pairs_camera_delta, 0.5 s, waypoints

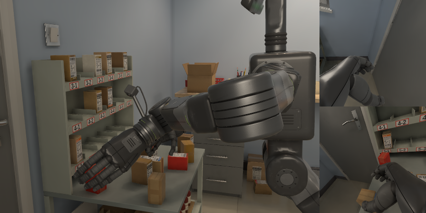R 1 164 1068, -19 75 -64, -97 -4 24, 68, tips 15 5 124, 21 88 126, 4 89 125, -12 89 122, -27 91 108. L -164 145 693, -73 59 34, 28 -19 94, 75, tips 15 -2 125, 21 -92 126, 4 -92 125, -13 -92 122, -28 -94 108. Base. Camera 1237, -1 -98 -19

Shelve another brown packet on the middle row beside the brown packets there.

R: position x=-5 y=+82 z=-10 rotation rx=+0.1 ry=+0.0 rz=-0.1 grip=-1 thumb thumb_x=+0 thumb_y=+0 thumb_z=+0 index index_x=+0 index_y=+1 index_z=+0 middle middle_x=+0 middle_y=+1 middle_z=+0 ring ring_x=+0 ring_y=+0 ring_z=+0 | L: position x=+0 y=+0 z=+0 rotation rx=-0.3 ry=+0.1 rz=-0.7 grip=+1 thumb thumb_x=+0 thumb_y=+1 thumb_z=+0 index index_x=+0 index_y=+0 index_z=+0 middle middle_x=+0 middle_y=+0 middle_z=+0 ring ring_x=+0 ring_y=+0 ring_z=+0 little little_x=+1 little_y=+0 little_z=+0
